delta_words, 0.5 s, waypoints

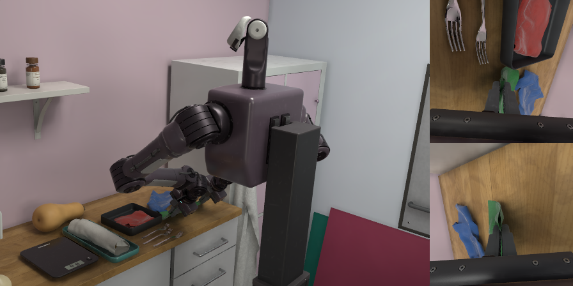R -5 780 1843, -43 76 49, 61 65 -46, 2. L -120 781 1703, -46 76 47, -59 -65 48, 6. Base. Camera 1708, 2 27 96, 100 -6 0

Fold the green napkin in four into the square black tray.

R right 14 down 15 near 10 tipaway 1 tipleft 1 open 1 L right 13 down 15 near 11 tipaway 1 close 1 B500500500
